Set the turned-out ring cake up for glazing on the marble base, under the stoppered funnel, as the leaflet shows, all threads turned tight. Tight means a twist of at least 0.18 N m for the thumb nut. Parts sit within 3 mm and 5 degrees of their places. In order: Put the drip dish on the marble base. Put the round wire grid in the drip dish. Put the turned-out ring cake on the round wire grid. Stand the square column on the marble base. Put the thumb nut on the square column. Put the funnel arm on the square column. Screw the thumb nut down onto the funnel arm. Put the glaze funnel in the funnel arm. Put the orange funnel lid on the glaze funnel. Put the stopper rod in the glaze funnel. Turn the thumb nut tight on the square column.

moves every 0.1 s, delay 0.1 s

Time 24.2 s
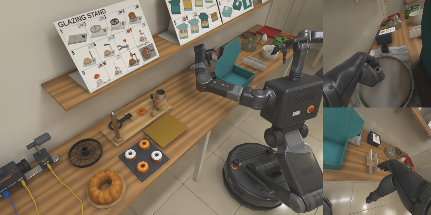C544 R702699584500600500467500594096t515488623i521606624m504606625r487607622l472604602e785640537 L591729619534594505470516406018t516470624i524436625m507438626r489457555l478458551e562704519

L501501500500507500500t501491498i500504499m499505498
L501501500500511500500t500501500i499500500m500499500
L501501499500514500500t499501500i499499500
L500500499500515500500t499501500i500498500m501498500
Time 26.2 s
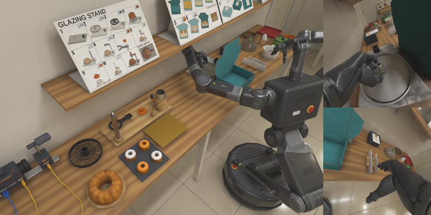C544 R702699585500600500467500594096t515488623i521606624m504606625r487607622l472604602e785640537 L577729604534594494439516422022t516473624i521418627m506452618r489457555l478458551e561706517

Lm501486506
Li500541486m501491504
Li505529489m501490503
Lt500499500i504488506m500494501r500502504l500502504
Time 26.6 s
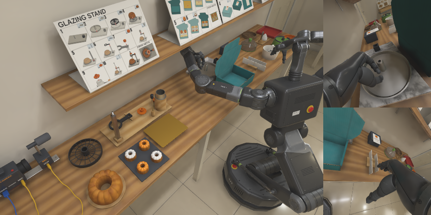C544 R701699584500600500467500594096t515488623i521606624m504606625r487607622l472604602e785641537 L574729601534594493440516421009t516473624i520459615m507438625r489457555l478458551e560706515

L503499502t499504500i503478510m500492500l500501503
L504499504t499509500i502474509m500489500r500502507l501502506
L505498504i502477505r500500504l501500503
L508500504501500502500i502473504r500500504l500500503
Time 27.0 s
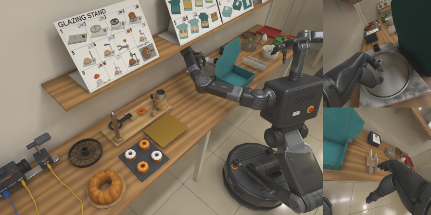C544 R701699584500600500467500594096t515488623i521606624m504606625r487607622l472604602e785640537 L574729602534594493440516422027t515478625i522444622m507427625r490459562l478460556e560706516

L511502503501500504500i502472503l500500502
L514503501502499505500i502469503r500500502
L516505499502499506500i503465503
L517506498501500506500i504462502r500501501l501500501
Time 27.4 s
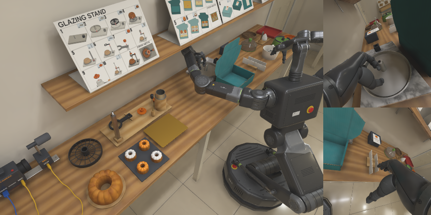C544 R701699584500600500467500594096t515488623i521606624m504606625r487607622l472604602e785641538 L574729602530595497441516421032t515481624i521442622m507425625r490459564l478460558e560705515

L518507498500501506500i504459502
Li504457501r500501501
Li506456500l500501501
Li507456500
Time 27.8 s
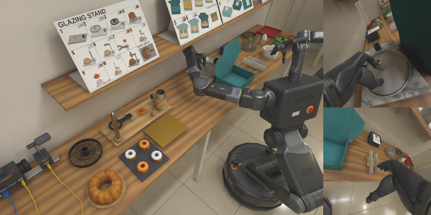C544 R701699584500600500467500594096t515488623i521606624m504606625r487607622l472604602e786641538 L574729601526597500442515420035t515481624i520438623m507425625r490460566l479460559e558705511

Li508456500
L518507503t500501500i509455499m500499500
L514504503t500504500i510452497m500496500
L509500502i511453497
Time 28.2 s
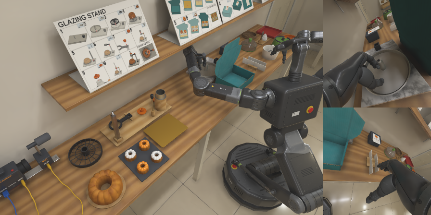C544 R701699584500600500467500594096t515488623i521606624m504606625r487607622l472604602e786641538 L574729601526597500442515420037t515482624i520436624m507424625r490460566l478461560e558706510

L506495501i511455496
L505490502i511459495
L507484503
L511480503
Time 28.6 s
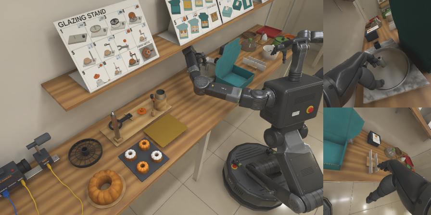C544 R701699585500600500467500594096t515488623i521606624m504606625r487607622l472604602e786641537 L572728600525597497440513421049t515485624i525422626m507421625r490460566l478461560e558705511

L517482505i507468495
L521493507
L515501507i494517503e503498506
L512502506i492527505
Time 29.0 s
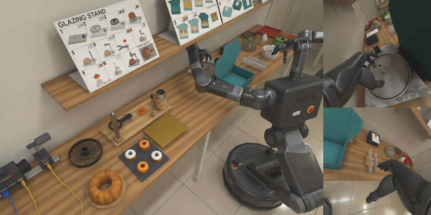C544 R702699585500600500467500594096t515488623i521606624m504606625r487607622l472604602e786641537 L579723603524597497439513422064t515486624i532391621m507421625r490460566l478461560e560703514

L509501503i494525503
hold
L502499500i499505500
hold
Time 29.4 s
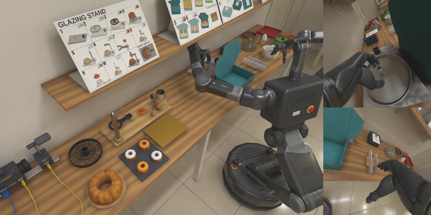C544 R701699584500600500467500594096t515488623i521606624m504606625r487607622l472604602e785640537 L581724604524597497439513421050t515486624i524420626m507421625r490460566l478461560e560703515

hold
L504500503i500501500m500501500
L508501506501500500500t501494499i500504499m500504499r500500499l501500499
L509506507t500498500i500503500m500502500r500499500l501500500
L507509504t500495500i500503500m500503500
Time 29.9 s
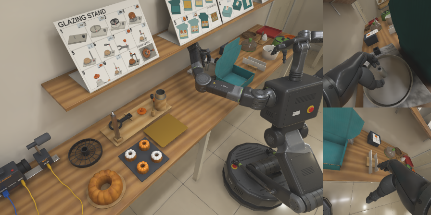C544 R701699584500600500467500594096t515488623i521606624m504606625r487607622l472604602e785640537 L582725605524597497440513421047t515484624i524422625m507422625r490460566l479461560e560703516

L504513502t500501500i500500501m500500501r500500501
L502513500i500499500
L501509499i500499500m500499500
hold
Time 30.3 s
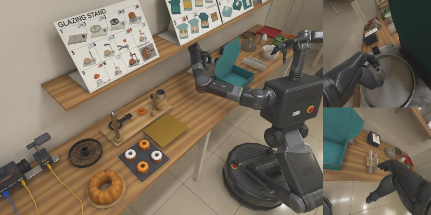C544 R701699584500600500467500594096t515488623i521606624m504606625r487607622l472604602e785640537 L584729607525597498440513421043t515482624i524424626m507424626r490460566l479461560e561705516

hold
hold
Lt500495501i500506500m500505500
hold
Lt500495500i500506500m500505500
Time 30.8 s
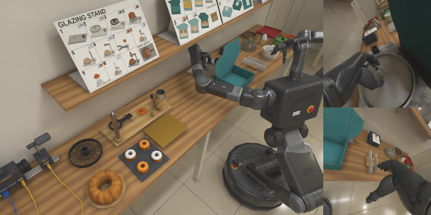C544 R701699584500600500467500594096t515488623i521606624m504606625r487607622l472604602e785640537 L584730607524597498440513422042t515482624i524425626m507424625r490460566l479461560e560706516

Lt500495500i500506500m500505500
Lt500495500i500506500m500505500
Lt500495500i500506500m500505500
Lt500495500i500506500m500505500
